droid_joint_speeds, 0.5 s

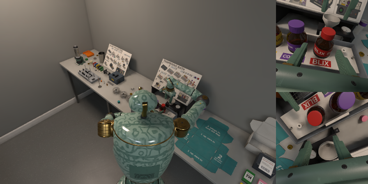R joints 104 48 -84 100 -127 120 72, 516 -245 976, 0 1 -100, 86 50 0, 52. L joints 63 9 -84 114 18 -74 -98, 455 -161 917, 66 -66 -36, -71 -70 1, 68. Torso joints 255. Base. Camera -565 47 2008, 76 -1 -65, -1 -100 0

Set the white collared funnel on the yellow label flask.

[0.05, 0.02, -0.06, -0.28, -0.01, 0.00, -0.22, 0.53, 0.34, 0.54, 0.42, 0.60, 1.65, -0.80, 0.23, 0.38, 0.000, 0.000, 0.000, 0.000]
